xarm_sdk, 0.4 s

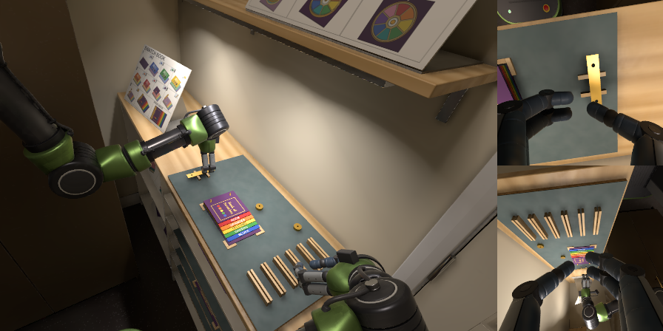R 560 -181 1053, -3 66 -75, -100 -5 0, 15, tips 0 -16 145, 12 16 147, -12 16 147. L 538 321 950, 1 4 -100, 18 98 4, 16, tips 0 17 128, 12 -17 130, -12 -17 130. Camera 263 -350 1527, 44 66 -61, 87 -48 11
right.set_servo_cartesian([560.3, -181.1, 1052.9, -179.8, 41.7, -86.9])
right.set_gripper_position(103)
right.move_thumb(0.0, -16.5, 145.0)
right.move_index(11.5, 15.7, 146.7)
right.move_middle(-11.5, 16.0, 146.7)
left.set_servo_cartesian([537.5, 320.7, 950.3, 177.6, 0.0, 169.8])
left.set_gripper_position(111)
left.move_thumb(0.0, 16.9, 128.0)
left.move_index(11.5, -16.5, 129.9)
left.move_middle(-11.5, -16.8, 129.9)

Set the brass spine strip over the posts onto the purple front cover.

right.set_servo_cartesian([560.3, -180.9, 1052.9, -179.8, 41.7, -86.9])
right.move_thumb(0.0, -16.6, 145.0)
right.move_index(11.5, 15.8, 146.6)
right.move_middle(-11.5, 16.1, 146.7)
left.set_servo_cartesian([536.2, 347.8, 928.0, 176.7, -0.2, 183.1])
left.set_gripper_position(131)
left.move_thumb(0.0, 19.0, 130.0)
left.move_index(11.5, -17.4, 130.7)
left.move_middle(-11.5, -17.8, 130.7)
